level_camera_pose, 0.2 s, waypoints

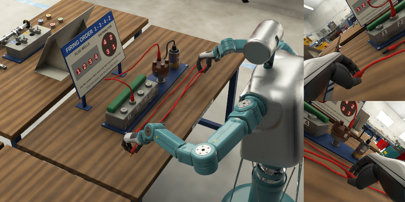R 263 1466 2085, -14 99 -5, -75 -8 66, 11, tips 15 34 124, 25 61 126, 6 61 125. L -101 1466 1472, -3 99 15, 93 8 -35, 12, tips 15 -33 124, 24 -59 126, 7 -60 125. Base. Camera 2339, -1 63 78, 100 1 0
R566866771486599495425492566011t500500500i500500500m500500500 L475866618497599515593508465012t500500500i500500500m500500500 B500500500

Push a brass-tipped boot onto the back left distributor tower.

R567859779470595488436489576000t503526490i497485494m499487494 L478859628495595532597511480001t503474490i497514494m499513494
